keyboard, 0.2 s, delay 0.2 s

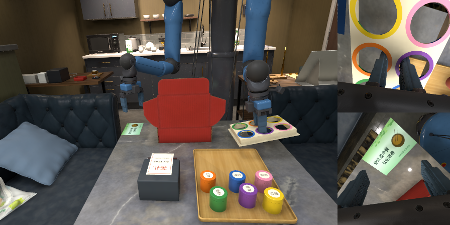R -196 354 987, 0 100 0, 67 0 74, 94. L 337 372 727, 15 99 -2, 2 -2 -100, 25. Base. Camera 1226, -2 37 93, 100 5 0

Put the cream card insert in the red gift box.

L> d1 r6 w47 i1 e1 x3
